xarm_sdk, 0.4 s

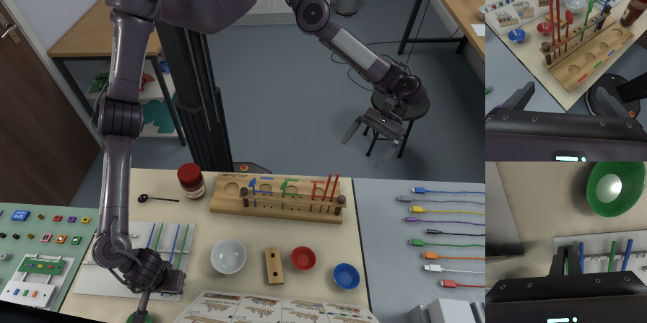R 278 -597 25, -3 6 -100, -87 -49 0, 6. L 542 -8 157, -24 -66 -71, -94 34 0, 110. Base. Camera 623 -640 831, -41 49 -77, 82 57 -9
right.set_servo_cartesian([277.8, -596.7, 24.8, -179.7, 4.0, -60.6])
right.set_gripper_position(47)
left.set_servo_cartesian([541.8, -8.4, 157.2, 179.9, -44.9, -109.9])
left.set_gripper_position(850)
base.move(0.0, 0.0, 0.0)

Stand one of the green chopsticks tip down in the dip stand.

right.set_servo_cartesian([277.2, -596.5, 29.7, -179.8, 3.9, -60.6])
right.set_gripper_position(2)
left.set_servo_cartesian([541.8, -8.1, 157.4, 179.9, -44.8, -109.9])
